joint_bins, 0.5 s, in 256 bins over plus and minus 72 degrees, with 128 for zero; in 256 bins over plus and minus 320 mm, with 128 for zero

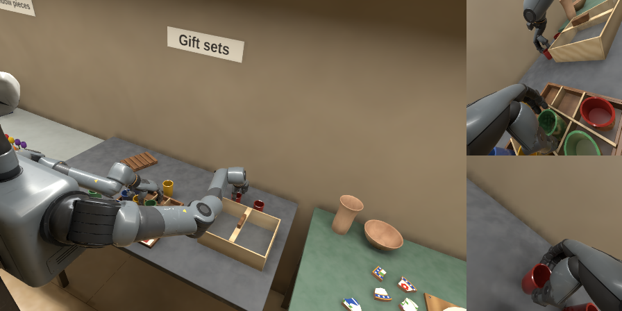R joints 50 40 -46 52 51 -46 21, 761 -341 879, -1 0 -100, 100 -1 -1, 44, tips 17 16 124, 26 77 125, 6 76 124, -13 40 66. L joints 44 39 -72 117 19 -68 61, 490 -34 901, 2 1 -100, -88 47 -1, 55, tips 16 -10 124, 27 -82 125, 6 -82 124, -13 -42 58. Torso joints 705. Base. Camera -206 -624 1737, 80 27 -53, 39 -91 12

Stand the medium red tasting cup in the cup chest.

128 133 130 137 128 121 130 67 128 130 127 128 126 128 128 126 128 128 128 126 134 145 145 147 150 116 124 160 128 128 128 128 128 128 128 128 128 128 128 130 128 128 128 128
